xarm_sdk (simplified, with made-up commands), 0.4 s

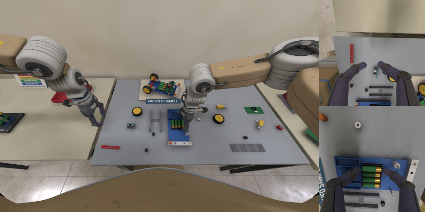R 361 -130 850, 3 0 -100, -100 0 -3, 53, tips 0 -35 146, 0 34 146. L 338 269 935, 1 0 -100, 100 7 1, 26, tips 0 22 146, 0 -21 147. Base. Head 0 54. Camera 93 1 1382, 58 0 -81, 0 -100 0
right.set_servo_cartesian([361.4, -129.8, 850.0, -178.5, -0.1, -89.8])
right.set_gripper_position(355)
right.move_thumb(0.0, -35.0, 146.0)
right.move_index(0.0, 34.3, 146.4)
left.set_servo_cartesian([338.5, 268.6, 935.0, 179.7, -0.1, 93.8])
left.set_gripper_position(173)
left.move_thumb(0.0, 21.6, 146.0)
left.move_index(0.0, -20.7, 146.7)
base.move(0.0, 0.0, 0.0)
head.move(-0.1, 54.3)

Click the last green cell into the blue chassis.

right.set_servo_cartesian([360.6, -130.3, 863.8, -178.6, -0.1, -89.9])
right.set_gripper_position(358)
right.move_thumb(0.0, -35.2, 146.0)
right.move_index(0.0, 34.4, 146.3)
left.set_servo_cartesian([338.4, 268.6, 935.0, 179.6, -0.1, 93.8])
left.set_gripper_position(172)
left.move_thumb(0.0, 22.0, 146.6)
left.move_index(0.0, -20.6, 147.0)
head.move(0.0, 54.3)
